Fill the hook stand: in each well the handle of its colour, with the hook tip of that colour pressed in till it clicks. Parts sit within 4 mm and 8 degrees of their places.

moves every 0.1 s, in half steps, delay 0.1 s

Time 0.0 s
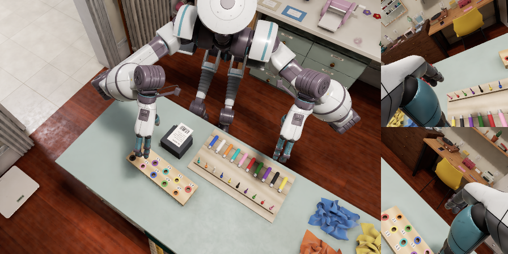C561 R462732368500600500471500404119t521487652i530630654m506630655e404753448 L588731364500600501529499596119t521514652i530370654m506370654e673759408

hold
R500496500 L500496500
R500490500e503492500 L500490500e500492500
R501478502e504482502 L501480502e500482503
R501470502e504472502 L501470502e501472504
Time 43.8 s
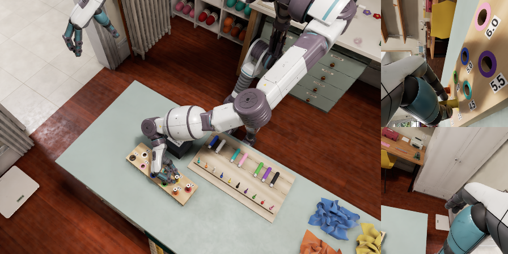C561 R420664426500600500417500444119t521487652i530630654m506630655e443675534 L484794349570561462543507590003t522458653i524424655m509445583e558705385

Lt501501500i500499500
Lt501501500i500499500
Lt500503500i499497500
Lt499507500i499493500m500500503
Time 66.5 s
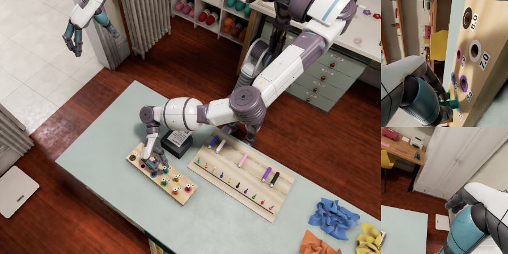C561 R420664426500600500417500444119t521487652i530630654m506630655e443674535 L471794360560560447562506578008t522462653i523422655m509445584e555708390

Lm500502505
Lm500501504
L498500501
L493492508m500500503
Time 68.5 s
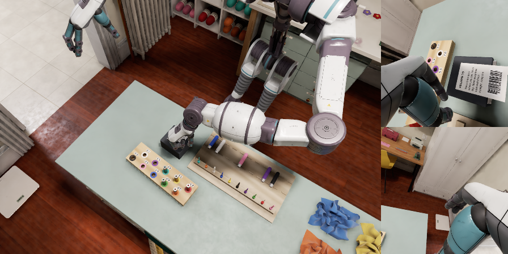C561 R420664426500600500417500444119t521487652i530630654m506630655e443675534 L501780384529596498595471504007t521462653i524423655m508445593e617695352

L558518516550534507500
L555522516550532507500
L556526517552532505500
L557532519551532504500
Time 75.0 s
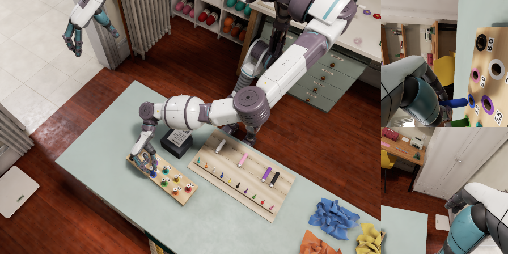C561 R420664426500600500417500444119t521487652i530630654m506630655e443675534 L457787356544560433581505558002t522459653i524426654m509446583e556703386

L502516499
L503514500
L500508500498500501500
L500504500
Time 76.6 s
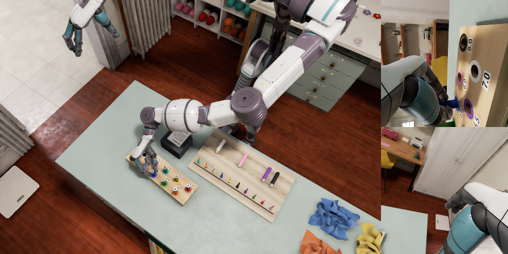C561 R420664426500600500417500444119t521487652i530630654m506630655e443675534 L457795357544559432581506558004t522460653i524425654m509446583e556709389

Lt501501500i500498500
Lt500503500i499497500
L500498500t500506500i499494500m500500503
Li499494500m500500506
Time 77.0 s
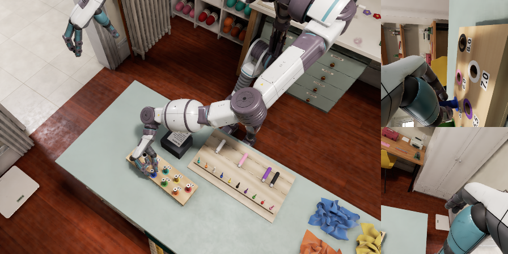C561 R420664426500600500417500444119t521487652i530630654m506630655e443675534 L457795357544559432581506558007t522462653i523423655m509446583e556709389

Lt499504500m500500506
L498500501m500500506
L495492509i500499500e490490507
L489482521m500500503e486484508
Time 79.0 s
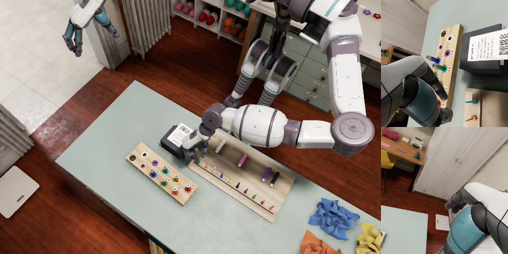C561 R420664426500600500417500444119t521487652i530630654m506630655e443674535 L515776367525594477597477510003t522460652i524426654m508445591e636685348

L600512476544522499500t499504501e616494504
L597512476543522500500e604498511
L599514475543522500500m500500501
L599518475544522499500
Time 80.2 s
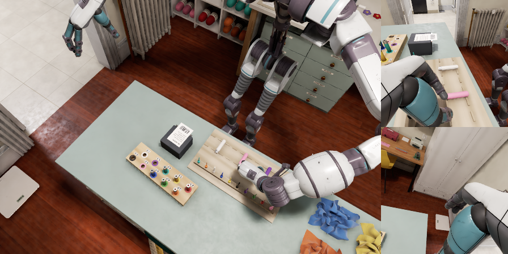C561 R420664426500600500417500444119t521487652i530630654m506630655e443674535 L580791356531584544586494449008t521462653i524422655m508445593e675695356

L577544486509504498500
L547534492
L520520497502502499500
hold
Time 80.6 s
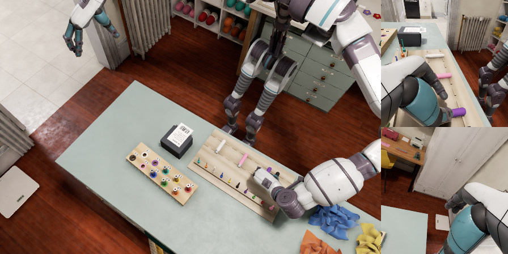C561 R420664426500600500417500444119t521487652i530630654m506630655e443674535 L592798354532582547585496448008t521462653i524422655m508445593e679697357

hold
hold
hold
L500510500
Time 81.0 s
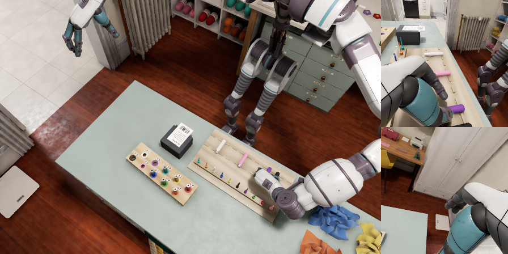C561 R420664426500600500417500444119t521487652i530630654m506630655e443674535 L592798354533582547585496447008t521462653i524422655m508445593e678697357

L500520500
L498528501
L498528501
L500526500
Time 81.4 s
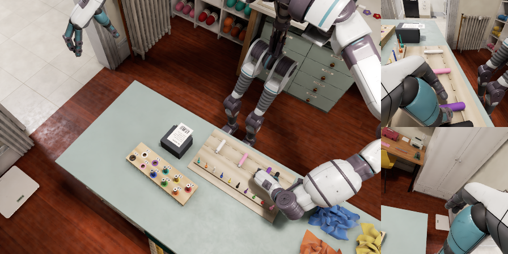C561 R420664426500600500417500444119t521487652i530630654m506630655e443675534 L592803355533582547585496447008t521462653i524422655m508445593e676700357

L500520500t500499501i500503500
L500512500t500496501i500506500
L500506500t500495500i500506500
Lt500494500i501506500
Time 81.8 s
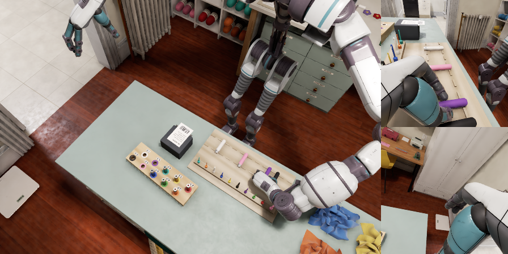C561 R420664426500600500417500444119t521487652i530630654m506630655e443674534 L592805354533582547585496447005t522461654i524426656m508446593e675701357

Lt499496499i500503499
Lt500493498i501506498m500500498
Lt500489496i502509496m500501496
L501500502i502510497
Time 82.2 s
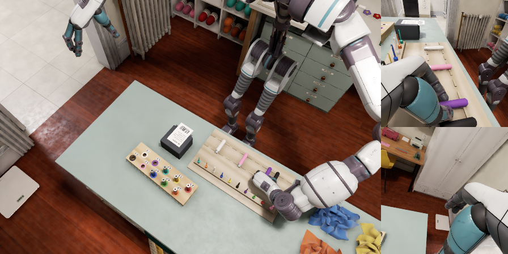C561 R420664426500600500417500444119t521487652i530630654m506630655e443675535 L592805354533582547585496447003t522460654i524427655m508445592e675701357

L500482503t499488497m500500496
L494460502500500500500t500488497m500500496e508478497
L470442503t501492498i500507498m500500496e500472493
L440438508494498499500t502495499i500505499m500500496
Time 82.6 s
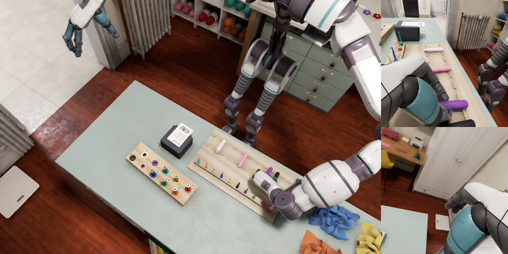C561 R420664425500600500417500444119t521487652i530630654m506630655e443674534 L591800354533582547585496447002t521459653i525427655m508446586e676697357

L414440513489492499500t502494499
L399442512480486497500t502495499m500499498
L397448514472480499500t502494498e480468487
L402458517464478500500t502493498i501507498
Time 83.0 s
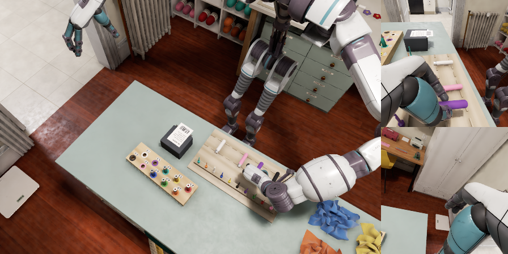C561 R420664426500600500417500444119t521487652i530630654m506630655e443675534 L570787357531587538589487456003t522459654i524427656m508445583e672693354

L408464518459474499500t501492498m500500499
L411470518458472497500t501491498i501509497m500500498
L409474517456472498500t501490498m500499497
L409478517456472498500t502489497i502510496e445468484
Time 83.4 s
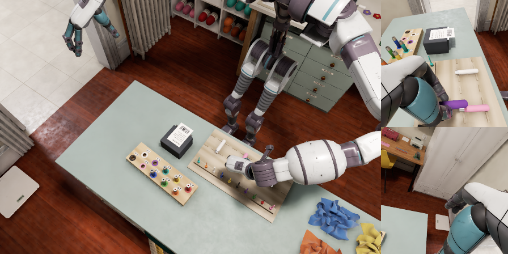C561 R420664426500600500417500444119t521487652i530630654m506630655e443675534 L553781359529594520594476476002t522459653i524428655m508445581e666686352

L408480518456472498500i502510497
L407482516454472500500m500500499
L408488518453472498500
L407490516453472498500
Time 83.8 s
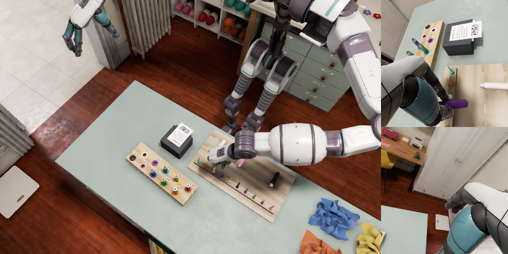C561 R420664426500600500417500444119t521487652i530630654m506630655e443675534 L534778361529596496596471503002t522458653i525427655m508444579e648683348

L404492516453472498500e369504497
L404496516453472498500e355506505
L402498517455472497500e347510517
L401500516455472497500e339516530
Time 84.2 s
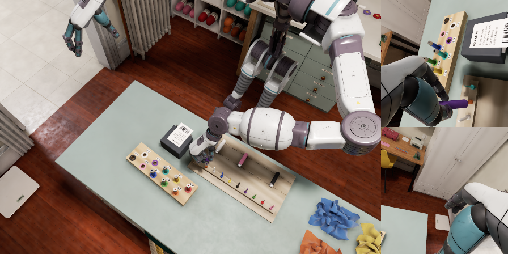C561 R420664426500600500417500444119t521487652i530630654m506630655e443675534 L512776364535589470591476534002t522458653i525427655m508444579e620684349

L404506516454472495500e334518544
L404512516454472495500e333524558
L401512516454474495500e335528571
L398514515454474495500e339532586
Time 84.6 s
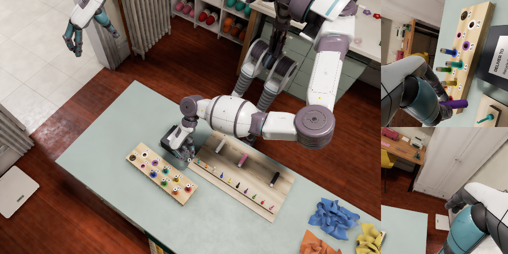C561 R420664426500600500417500444119t521487652i530630654m506630655e443674534 L495776366543578455582486555002t522458653i525427655m508444579e587688360

L393520519459476496500e346538601
L388524518465480497500e357540612
L386528519473486498500e373542617
L393534519480492497500
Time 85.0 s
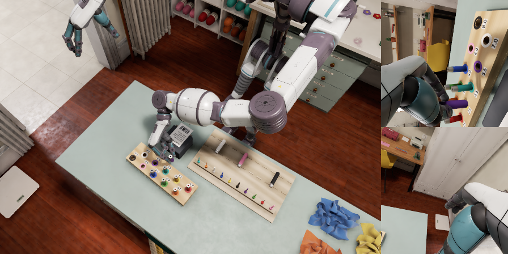C561 R420664426500600500417500444119t521487652i530630654m506630655e443674534 L470780369554562444571502571002t522458653i525427655m508444579e558696382

L420532514e435550586
L452528507e472548552
L484520499498502501500e496532521
hold
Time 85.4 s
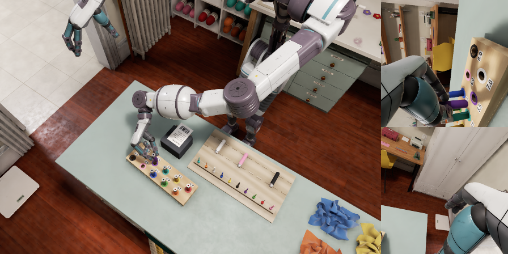C561 R420664426500600500417500444119t521487652i530630654m506630655e443675534 L458785372556559442570504572002t522458653i525427655m508444579e548705396

L503502498t502492498i500509497
Lt502495499i500506498
Lt501496499i500505499m500501502
Lm500501503
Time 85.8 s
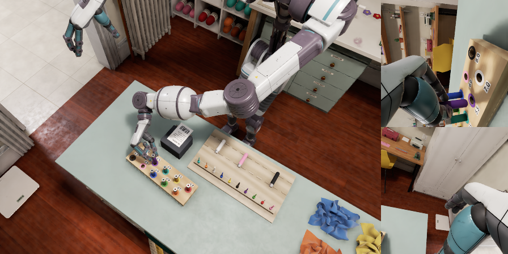C561 R420664426500600500417500444119t521487652i530630654m506630655e443675534 L458785371555560442570505571002t523459654i524427655m508444579e549705396

Lm500501503
Li501505498m500500503
hold
L499506498
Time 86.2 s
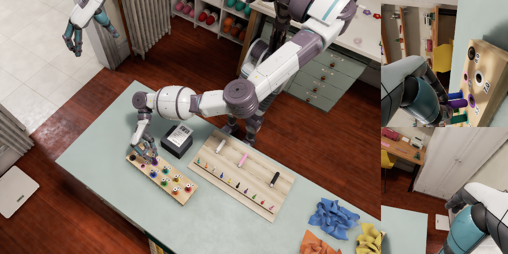C561 R420664426500600500417500444119t521487652i530630654m506630655e443674535 L458785371555559442570505571002t523459654i524427655m508445583e549705396

L498510497500500503500e504518502
L498514497e508526501
L500516497e508526504
L500514497e506524505
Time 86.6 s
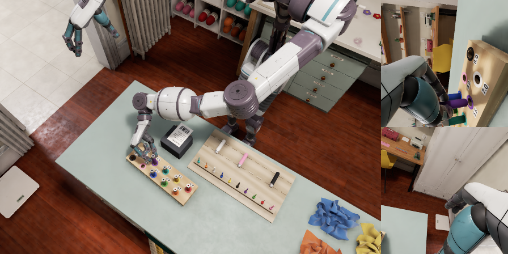C561 R420664426500600500417500444119t521487652i530630654m506630655e443675534 L458788371555560442570505571002t523459654i524427655m508445584e550709396

L500512500e505520506
L501512502e504516505
hold
hold
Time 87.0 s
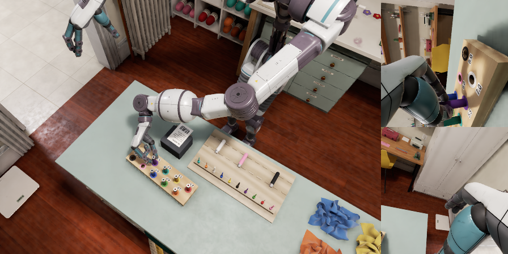C561 R420664426500600500417500444119t521487652i530630654m506630655e443674534 L458790371555560442570506571002t523459654i524427655m508445584e550712397

hold
L500508500
L500516500e503520508
L500522500e506528511
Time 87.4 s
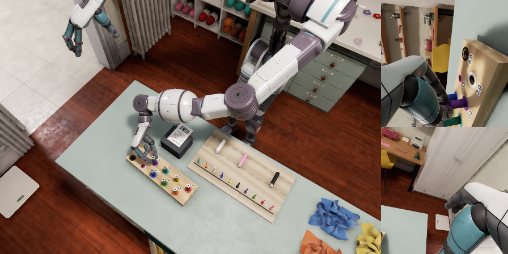C561 R420664426500600500417500444119t521487652i530630654m506630655e443674535 L458790370555560442570506571002t522459654i524427655m508445584e551714398

L500522500e506528511
L500514500e505522509
L501512502t501496499i500503499e506520508
L500506500t500499500i500501500e504516505
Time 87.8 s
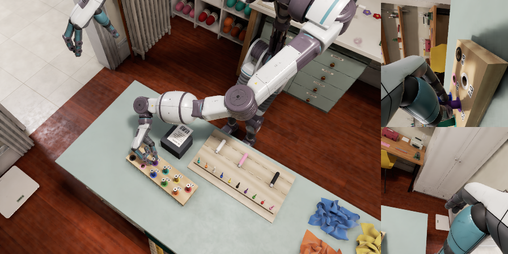C561 R420664426500600500417500444119t521487652i530630654m506630655e443674535 L458794371555560442570505571002t522459654i524427655m508445584e552719400

L498502501t500501500i500499500e504514505
hold
Lt500501500i500499500
Li500499500
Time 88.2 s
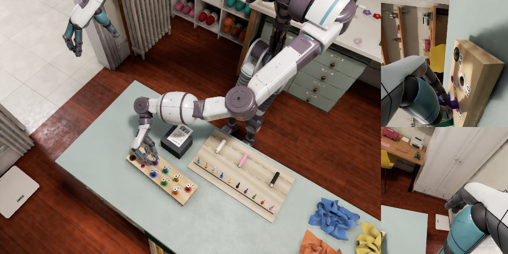C561 R420664426500600500417500444119t521487652i530630654m506630655e443674535 L457795371555560442570506571004t522460654i524426655m508445584e552721401

Lt501503500i500497500
Lt500506500i499493500m500500502
Lt500507500i499492500m500502504
Lt499504500m500501506
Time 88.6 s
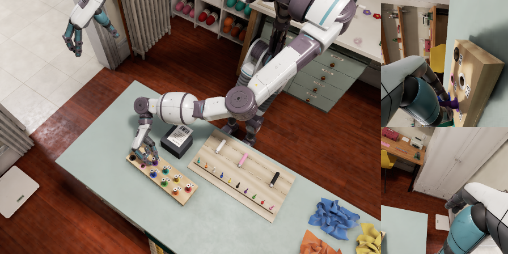C561 R420664426500600500417500444119t521487652i530630654m506630655e443674535 L458795371555560442570506571012t522466654i523420655m509446586e552721401

Lm500500506
Lm500500503
L495494504m500500503
L487486513e497512512
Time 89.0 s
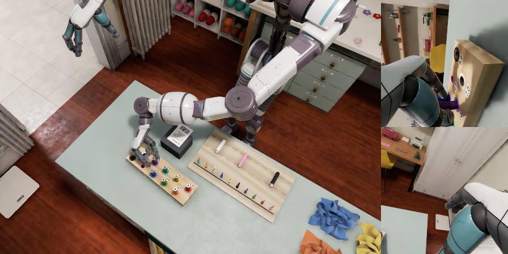C561 R420664426500600500417500444119t521487652i530630654m506630655e443674535 L457795371555560442570506571015t521467654i523417655m509446591e552721401

L482472526m500499502e495510514
L485462539503502500500
L500450543507506500500
L529448538513508500500t500498500i500501500e533474444
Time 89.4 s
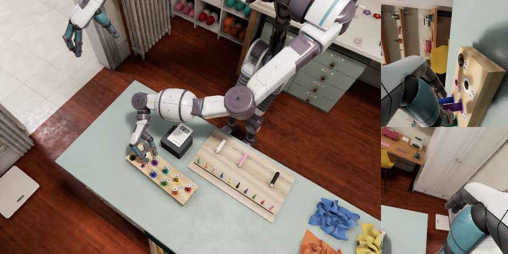C561 R420664426500600500417500444119t521487652i530630654m506630655e443674534 L454788377554561442571505570015t521467654i523417655m509446593e552721400

L562452528521512501500t500495500i500505500e564476413
L586454520528516501500t500495499i500505499m500500499e595482394
L599466510536520500500t500498500i500502500m500500499e615494394
L599474504541524501500t500499500i500501500e627500403
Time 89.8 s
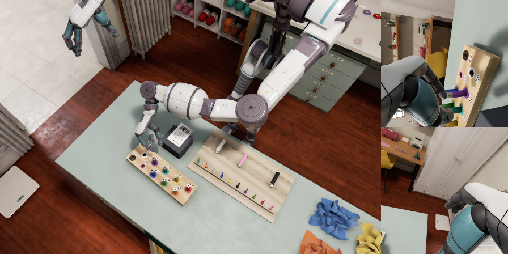C561 R420664425500600500417500444119t521487652i530630654m506630655e443675534 L470779384545572448580494560009t522463653i523422655m509445593e570717380

L594478498544526502500e633500413
L592484495544526502500m500500501e635500426
L594492491546526500500e638500437
L594494488546526500500e641498447
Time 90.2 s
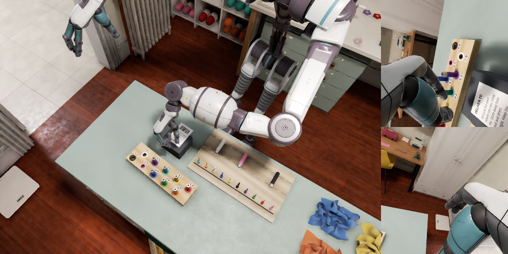C561 R420664426500600500417500444119t521487652i530630654m506630655e443675535 L486776384536585461589481542009t522463654i523422655m509446593e598717364

L593498487547526502500e641496457
L593502487547528502500
L591506483547528502500
L591510483547528502500
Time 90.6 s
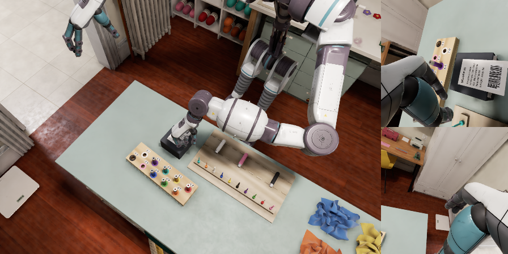C561 R420664426500600500417500444119t521487652i530630654m506630655e443674535 L507776382529595486596473512008t522463654i523422655m509445593e626716357

L589514482547526502500
L590516479547526502500
L587520479547528502500
L586522477547528502500
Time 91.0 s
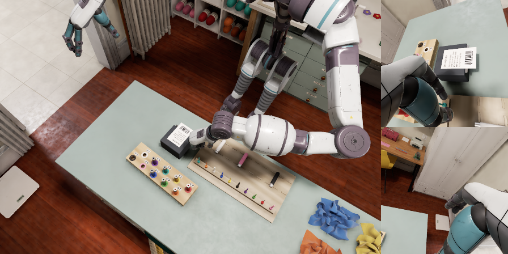C561 R420664426500600500417500444119t521487652i530630654m506630655e443674535 L525779380527596510595475484008t522463654i523422655m509445593e648715356

L586526477545526503500
L586530477545526503500
L587536479544526502500e543514513
L591542478541524501500e535516513
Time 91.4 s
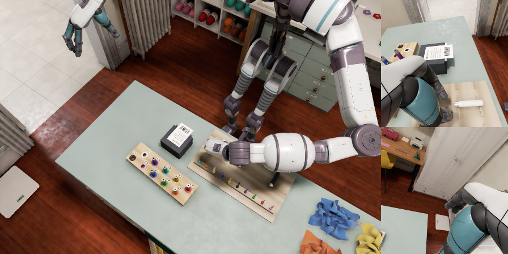C561 R420664426500600500417500444119t521487652i530630654m506630655e443674535 L541783377528591531591485462008t522463654i523422655m509445593e660717359

L594550478533520500500e537516515
L595554480524514499500e538516516
L579550485517510499500e533512513
L554542491e520508510
